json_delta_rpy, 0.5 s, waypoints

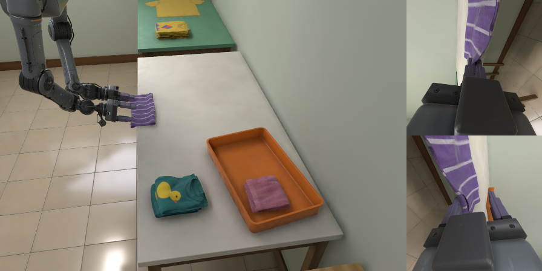R 285 -74 34, 97 0 -26, 26 0 97, 65. L 276 102 9, 96 0 -26, -26 0 -96, 6. Base. Camera 415 -1387 933, 12 77 -63, 99 -16 0

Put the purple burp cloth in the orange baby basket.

{"right": {"position": {"x": 11.0, "y": -30.6, "z": 0.3}, "rotation": {"roll": 0.0, "pitch": -0.2, "yaw": 0.0}}, "left": {"position": {"x": 0.0, "y": -0.1, "z": 0.0}, "rotation": {"roll": 0.0, "pitch": -0.1, "yaw": 0.1}, "grip": 0.05}, "base": {"forward": -0.1, "left": 0.0, "turn_left": 0.0}}
